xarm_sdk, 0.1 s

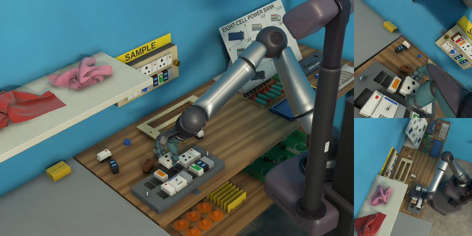R 366 395 90, 0 0 -100, 97 23 0, 40, tips 15 20 124, 24 75 125, 6 75 125, -10 42 56, -22 42 51. Base. Camera -785 955 1148, 73 -38 -57, -50 -87 -5
arm.set_servo_cartesian([365.8, 394.9, 90.2, 179.8, 0.2, 103.5])
arm.set_gripper_position(358)
arm.move_thumb(14.8, 19.6, 124.2)
arm.move_index(23.8, 75.1, 125.0)
arm.move_middle(6.0, 75.0, 124.8)
arm.move_ring(-9.7, 42.3, 56.1)
arm.move_little(-22.1, 41.8, 51.1)
base.move(0.0, 0.0, 0.0)

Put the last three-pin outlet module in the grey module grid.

arm.set_servo_cartesian([365.5, 394.2, 85.3, 180.2, -0.2, 103.5])
arm.set_gripper_position(226)
arm.move_thumb(15.8, 36.6, 121.2)
arm.move_index(22.8, 67.1, 124.0)
arm.move_middle(6.0, 67.0, 123.8)
arm.move_ring(-10.7, 43.2, 56.1)
arm.move_little(-21.6, 41.4, 51.4)
base.move(0.0, -0.2, 0.0)
